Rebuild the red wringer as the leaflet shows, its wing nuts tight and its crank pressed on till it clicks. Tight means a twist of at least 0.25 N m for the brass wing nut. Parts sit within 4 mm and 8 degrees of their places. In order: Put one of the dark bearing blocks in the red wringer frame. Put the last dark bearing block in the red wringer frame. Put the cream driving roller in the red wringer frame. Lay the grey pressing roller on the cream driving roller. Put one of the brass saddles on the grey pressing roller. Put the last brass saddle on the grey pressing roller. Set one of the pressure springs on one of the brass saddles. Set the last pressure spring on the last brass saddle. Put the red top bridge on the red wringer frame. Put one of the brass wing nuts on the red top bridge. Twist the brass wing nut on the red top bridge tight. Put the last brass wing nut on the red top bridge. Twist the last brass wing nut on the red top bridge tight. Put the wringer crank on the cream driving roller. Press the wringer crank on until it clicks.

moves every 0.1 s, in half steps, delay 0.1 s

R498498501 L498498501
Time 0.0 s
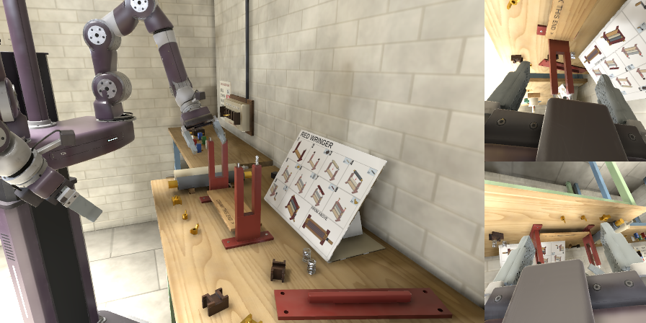C517 R415571405531578555421490560094e387459388 L474563496544578454586479547094e423454521

L498480501
L498452501
L498434501
L498428501
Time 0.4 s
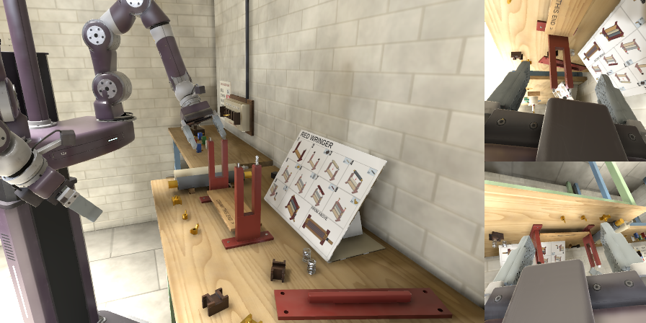C517 R415571404531578555421490560094e387459388 L474555496544578455586479547094e417448521

L498446501
L498476501
hold
hold
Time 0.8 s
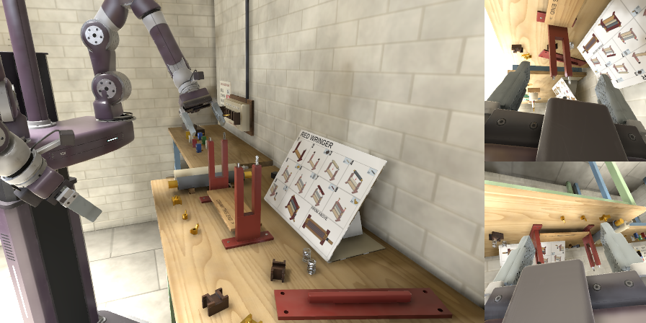C517 R415571404531578555421490560094e386459388 L474548496544578455586479547094e412444520

L499498502
hold
B500500501
B502498507
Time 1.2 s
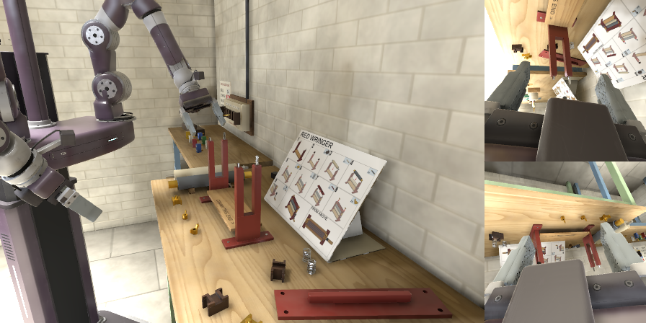C517 R415571405531578555421490560094e387459388 L474548496544578455586479547094e412444520

B505495518
R500500500 B508492531
B511489542
B514487553
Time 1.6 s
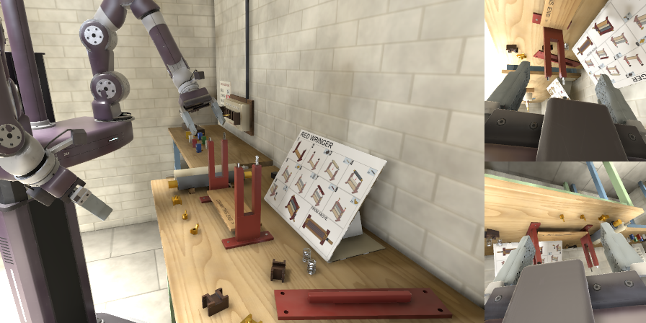C517 R421571405528578556417490555094e392459387 L474548501547578457582479553094e411444521

B516485562
B518483570
B520481575
B521481578
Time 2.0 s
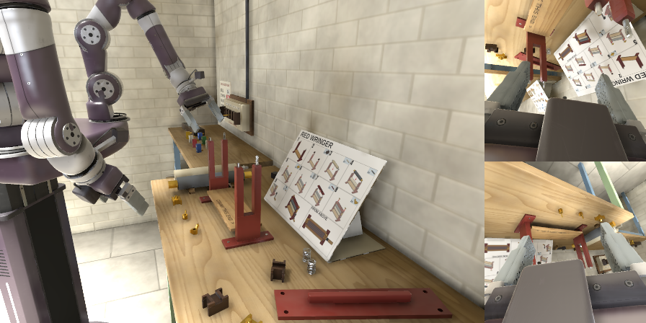C517 R441571410515578561407490535094e419459387 L472548515555577469569479569094e406444521

B521481578
B521481578
B520481576
B518483570
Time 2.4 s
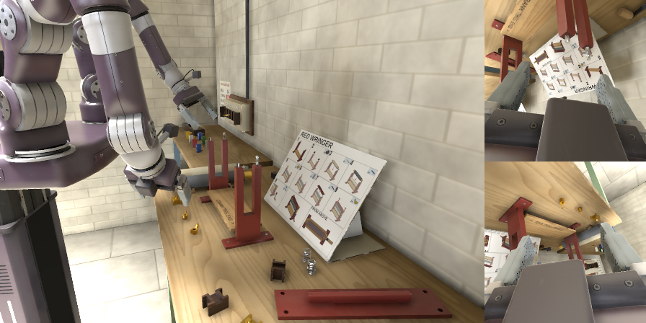C517 R461571420500578563401490513094e444459392 L467548529560578482552479583094e402444520

B517484563
B515486555
B511489544
B508492534
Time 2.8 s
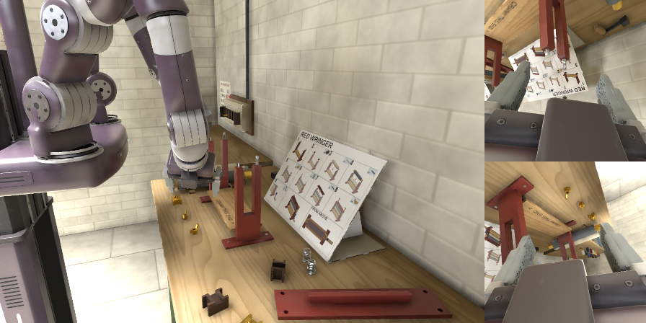C517 R474571430490578562401489497094e461459399 L462548538562578492537479591094e398444518

B505495522
hold
hold
hold
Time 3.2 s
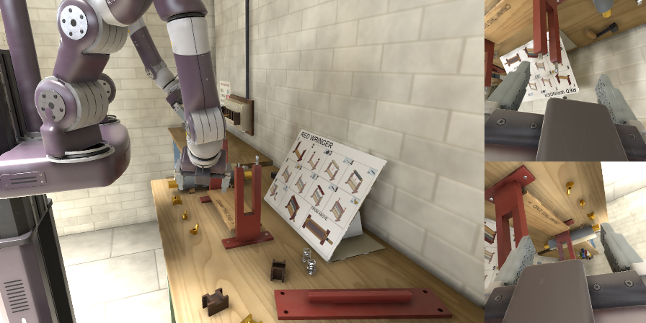C517 R476571432487578562401490493094e465459402 L460548540563578495534479592094e397444518

R498498501506464471460 L488500510509508510500 B500500500
R500500500512428444460 L479502521517516520500
R500500500513416433460 L475502522520518523500
R499500496513420438500 L477504520520518525500
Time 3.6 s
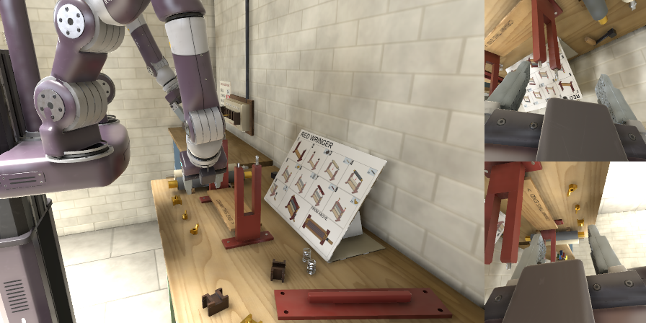C517 R476571433488578562414522455052e464460402 L456548543553584497544475586094e398442518

R505508482499440456500 L480504517521520527500
R510520466485466479500 L481504514520522525500
R515528460476478489500 L484504515520522525500
R515530460472478490500 L484504515518522526500
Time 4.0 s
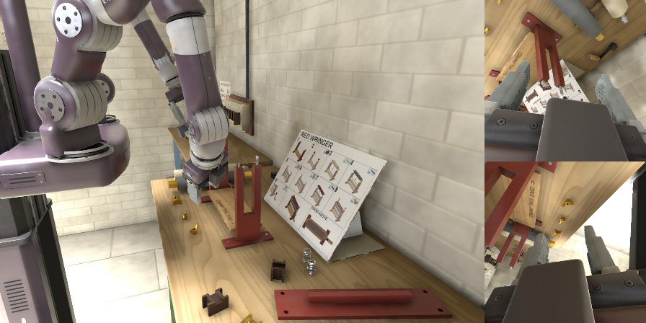C517 R478575427486585551440534428052e465461402 L453549547536593503562473574094e400440518

R514526462469478488500 L483504513518524524500
R512524465469478488500 L481504514517526522500
R511522467469478488500 L481504514515528521500
R509522466471478486500 L483502513515528521500
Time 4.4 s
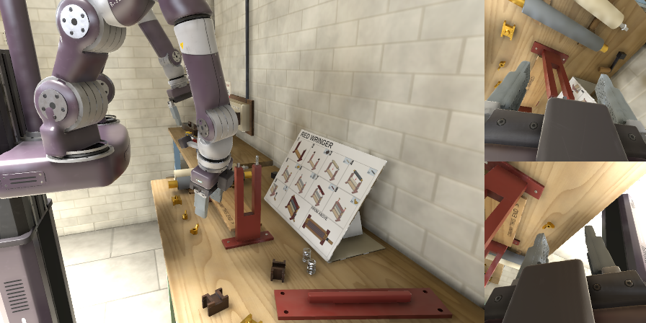C517 R481581419486594530456521413052e466461406 L450550550522597509579477557094e402440518

R507522467472478483500 L485502513514530519500
R507522467472476483500 L485502513513532517500
R506522465474476483500 L485502513510534514500
R504522465478476482500 L486502510509536508500
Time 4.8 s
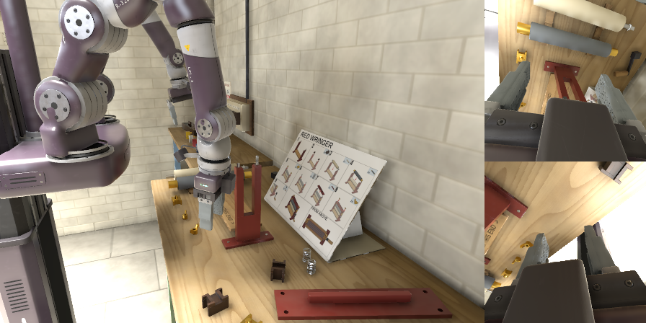C517 R483585413493599512471509405052e467461408 L447551553513598513591482539094e404441519

R504522465479474479500 L487500512507536504500
R504522465483474478500e528512496 L487500512507536504500e496500501
R502524466487472477500e529518485 L489502512507538504500
R500526466492470475500 L491502511507538502500
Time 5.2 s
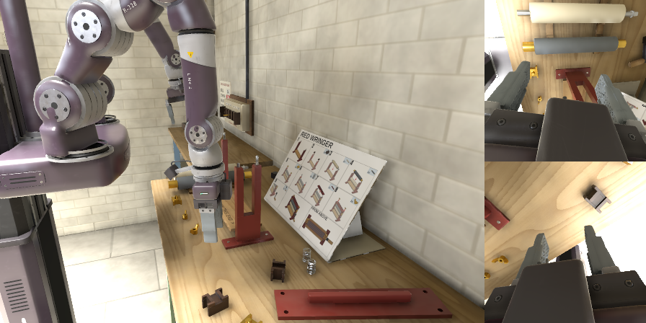C517 R485590406507600498491499400052e470463409 L445551555513598515598485511094e403441519

R501522468496472474500 L489500512509536502500
R498520471501472475500 L487500512511536501500
R496518474506472473500 L487500512511536503500
R497518476509474474500 L489500514511534503500
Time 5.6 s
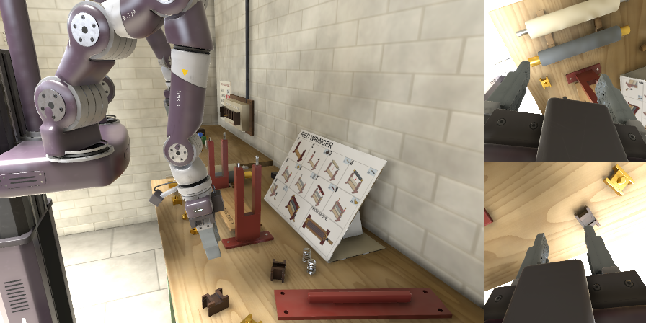C517 R485596399527596502515498401052e473471396 L443552558517597518597487480094e402441520

R497516478511474474500 L491502513513534502500
R496516478513474473500 L491502513515536502500
R492514480515476473500 L489500512515534502500e489502497
R491514478515478473500 L488500514514534504500
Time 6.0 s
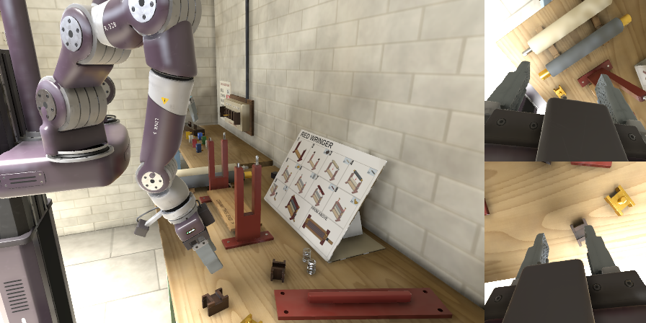C517 R484600394543588518534502406052e470480377 L442553561521595523588492454094e401441520

R491514476515478473500 L488500514514534504500
R490516474514478471500 L488500516516534506500
R485522471512480471500 L488502516517532507500
R481526470511482474500 L488502516515532508500
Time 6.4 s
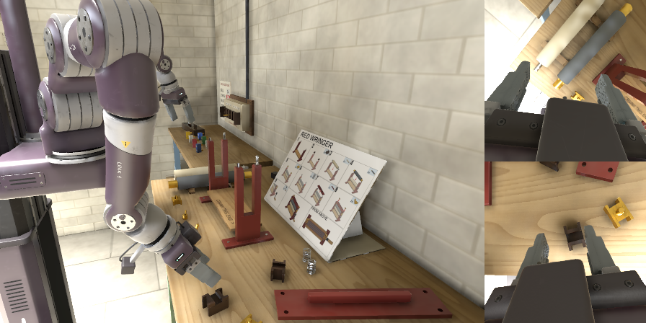C517 R482604388556575534549502413052e459492358 L440553564523593527574502433094e400441521

R482526476507488481500 L486500517515532508500
R487524483505494488500 L486500517513532509500
R491514492 L490502516509524508500
L493500512506518505500
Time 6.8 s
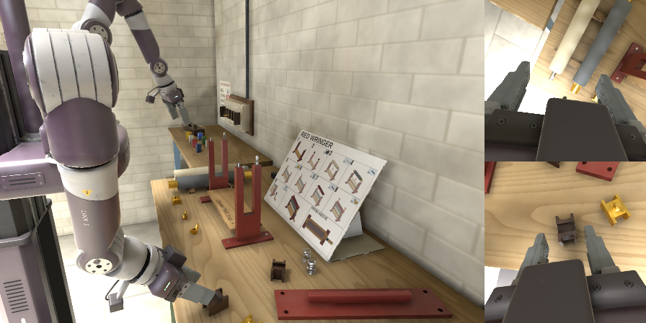C517 R479609384561568541555500416052e451502349 L437554566524592530557512418094e399442522

L495500510503514503500
L494500508503512503500
L494500508503512503500
L495500506501510502500
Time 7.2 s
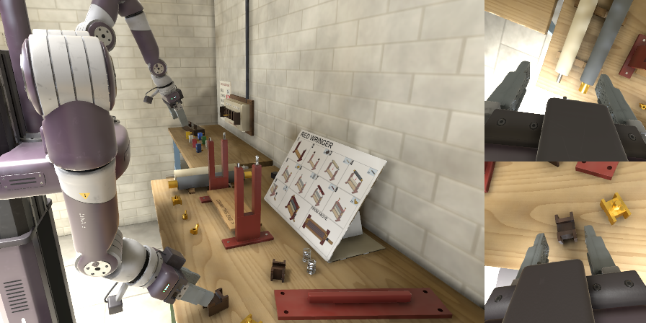C517 R479609384561568540555500416052e451502349 L437554568525592530548516414094e400441523

L497500503
L497498503498502501500
hold
L499498502
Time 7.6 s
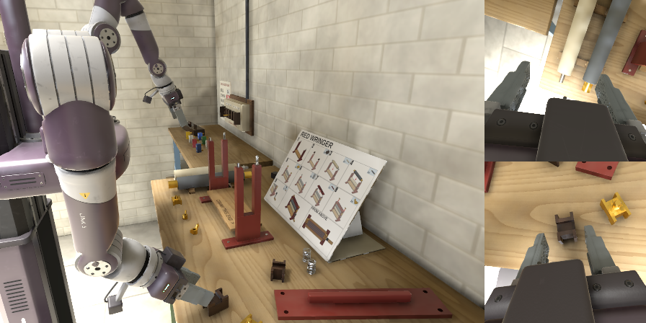C517 R479609384561568540555500416052e451502349 L436554568525592530546516412094e400441524

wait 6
R499498502
hold
hold
R506516505 L498500501500500500500
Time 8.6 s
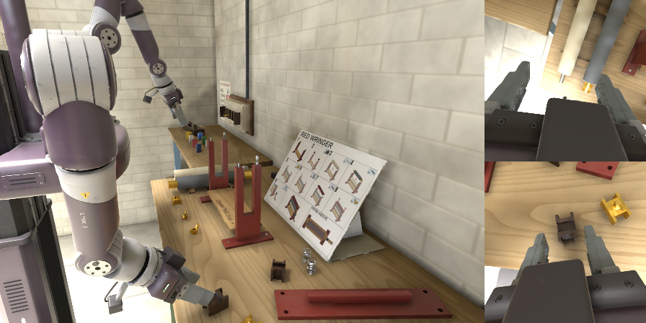C517 R479609385561568540555500416052e451502349 L436554568525592530546516413094e400441524

R511532507498500501500
R513536509
R511530509
R509524508
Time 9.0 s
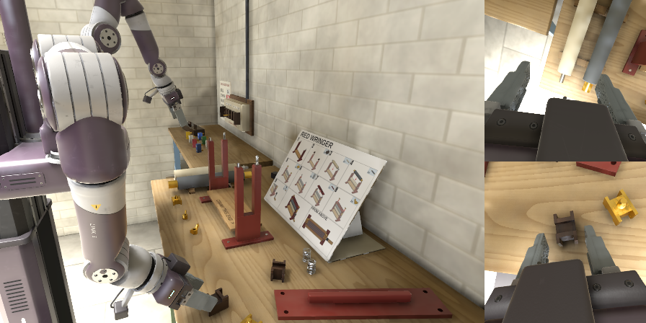C517 R482615386561569540555500416052e455509350 L436554568525592530546516413094e400441524

R508520506
R506516505
R505510503
hold
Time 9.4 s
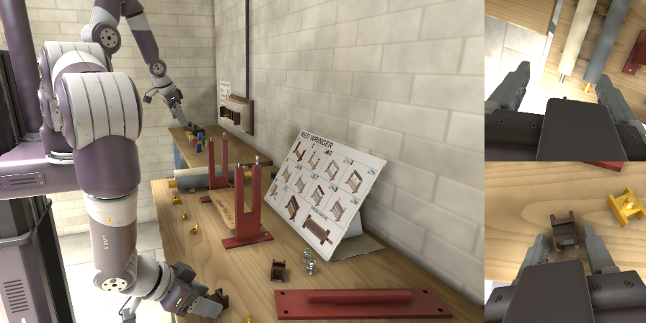C517 R483619387561569540555500416052e457513352 L436554568525592530546516413094e400441524

hold
R498498501
hold
R498500501499500498468
hold
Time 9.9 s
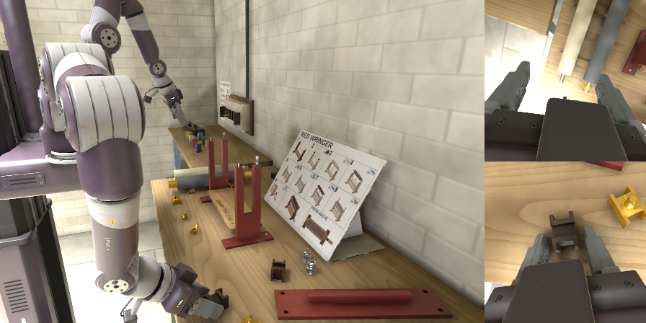C517 R484620387561569540555500416052e457513352 L436554568525592530546516413094e400441524

hold
hold
R501494502
R504476505
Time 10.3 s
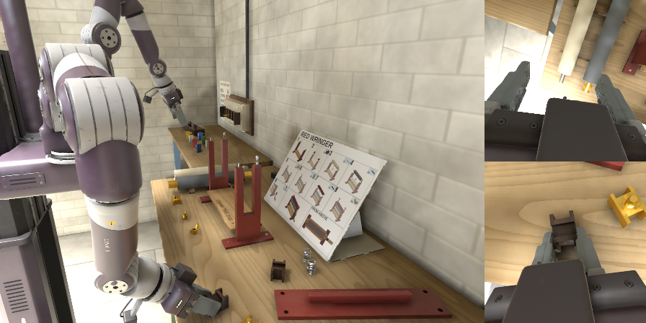C517 R484620387561568540555499416031e457513352 L436554568525592530546516413094e400441524

R507456510501500502500
R519442528501502502500
R530434543500504500500 L499500502
R536428558501504498500
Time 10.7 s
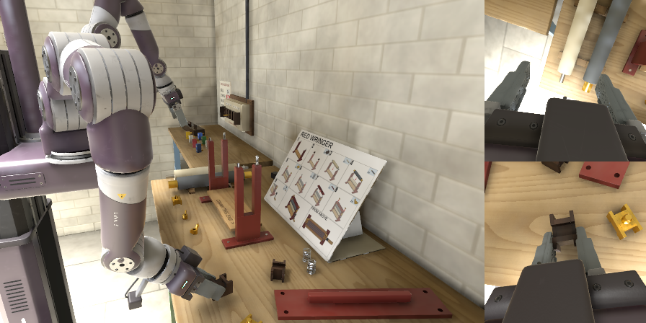C517 R487611391561569539554500416031e460505355 L436554568525592530546517413094e400441524

R536424564501506498500
R535422569502508499500
R531422568502508499500
R530422570501508498500
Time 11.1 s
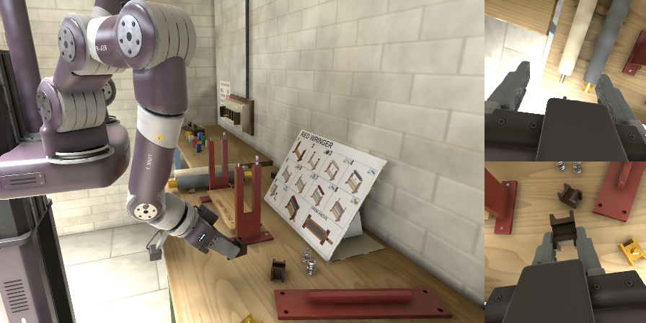C517 R496593406563569535548500412031e472485378 L436554568524592530546517413094e400441524

R527422569501508498500
R523422570501508498500
R521420571501508498500e459416615
R519420571502508499500e433416610
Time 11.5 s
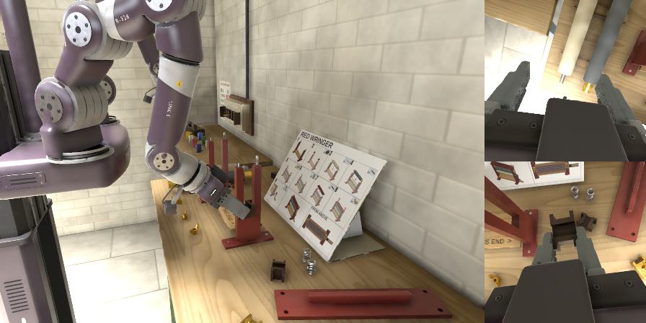C517 R501579419566569531543500410031e472472396 L436554568524592530546517413094e400441524

R516420573500508500500e414420595
R511420572500508500500e409430578
R509422572502506499500e408438561
R504428570502504499500e410452540
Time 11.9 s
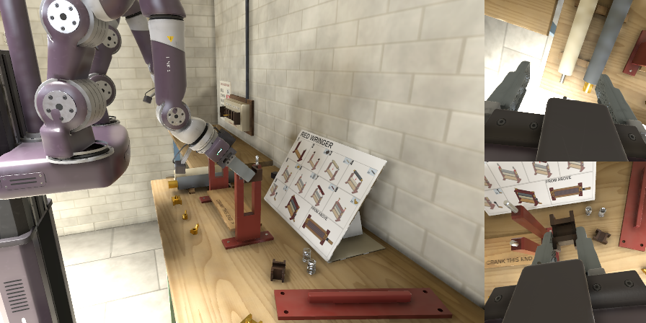C517 R505560437568568526536499407031e451452419 L436554568524592530546516413094e400441524

R499434567500504500500
R491448561
R485468553
R488494535502500499500
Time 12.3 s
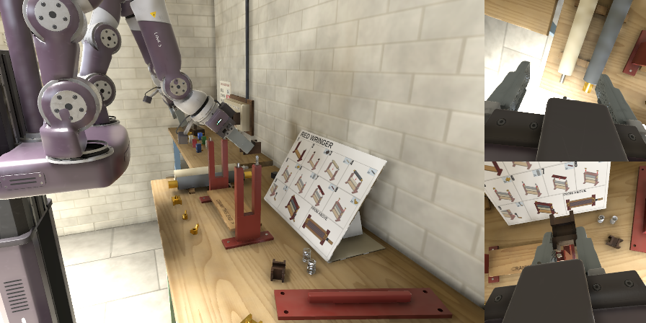C517 R503549450569568524534499406031e437446424 L436554568525592530546516413094e400441524

R493514517
R497516505
hold
hold
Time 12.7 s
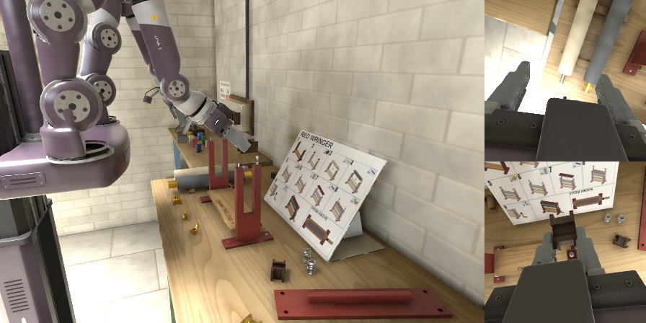C517 R503551453569568525534500406031e439448427 L436554568525592530546516413094e400441524

hold
hold
hold
R497498497
hold
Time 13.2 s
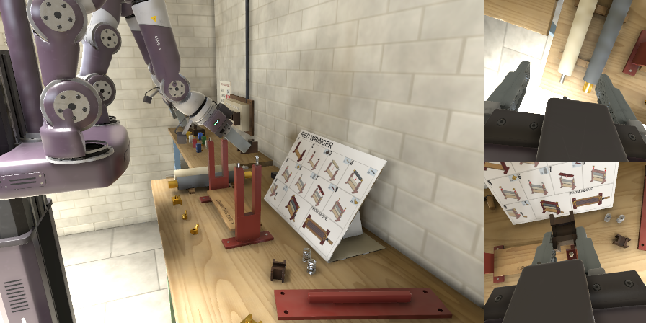C517 R503551453569568525534500406031e439447427 L436554568525592530546516413094e400441524

hold
R499500498
hold
R499502498
R499516498
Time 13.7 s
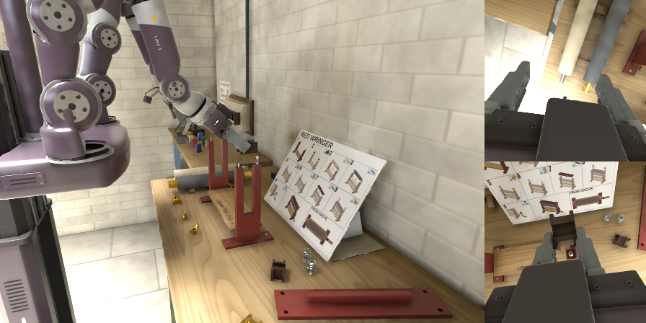C517 R503551452569568525534500406031e439448427 L436554568525592530546516413094e400441524

R501530498499502498500
R501534498
R499532498
R499528498
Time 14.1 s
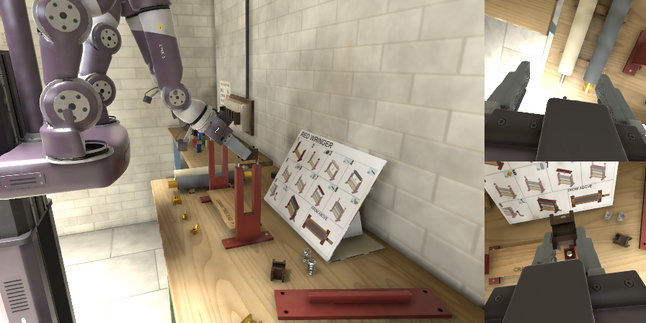C517 R503558452569568524533499406031e446452430 L436554568525592530546516413094e400441524

R499522498500500500500
R497520497
R498520499
R499526498
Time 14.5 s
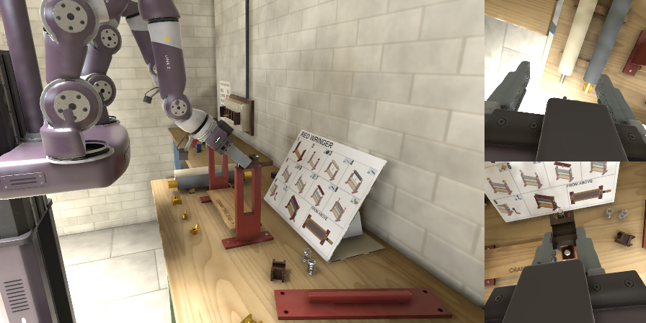C517 R503563452569568524533500406031e450456432 L436554568525592530546516413094e400441524

R499536498
R499546498
R499556498
R499562498
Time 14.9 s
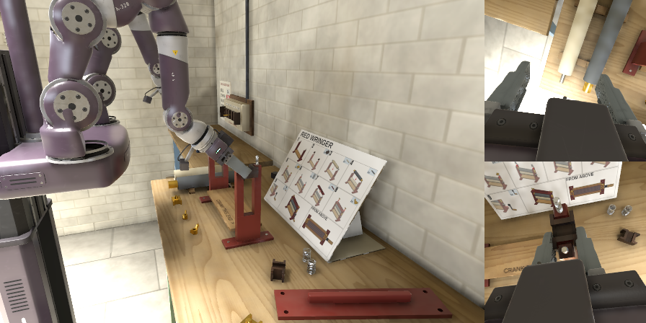C517 R503572452569568524533500406031e458465436 L436554568525592530546516413094e400441524

R499566498
R499566498
R499562498
R499556498
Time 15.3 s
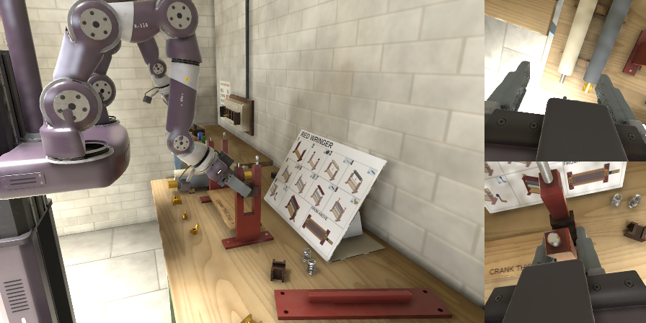C517 R503584452569568524533500406031e464476440 L436554568525592530546516413094e400441524

R501546498
R501534498
R501524498
R501516498
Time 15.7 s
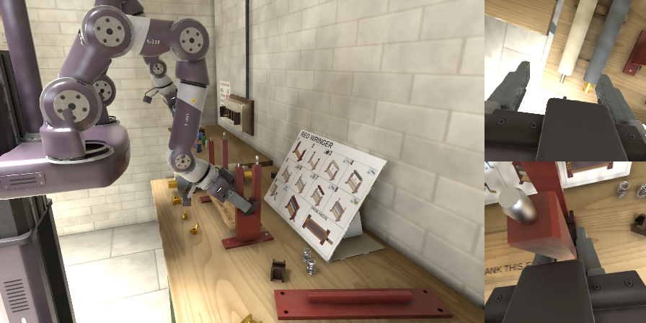C517 R503595452569568524533500406031e469488442 L436554568525592530546516413094e400441524

R501510498
hold
R501500498
hold
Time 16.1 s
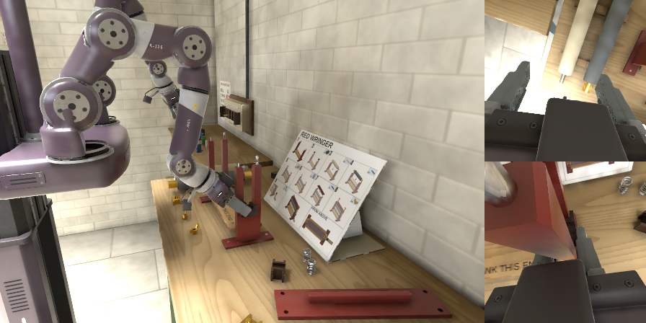C517 R503598452569568524533500406031e470489442 L436554568525592530546516413094e400441524

hold
R501500498498500501521
hold
hold
hold
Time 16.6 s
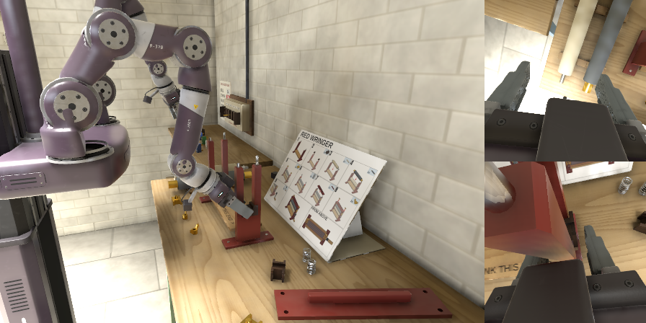C517 R503598452569568524534499406052e470489442 L436554568525592530546516413094e400441524

hold
hold
hold
R483484493
R469470486
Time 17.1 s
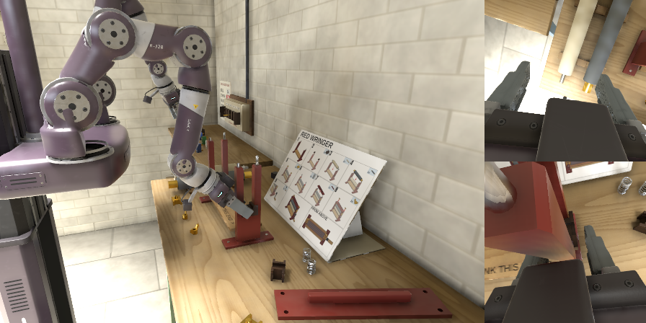C517 R503597452569568524533499406052e469488442 L436554568525592530546516413094e400441524

R458462479502498499500
R457470475502492499500
R473496473500482500500
R491522471500470500500
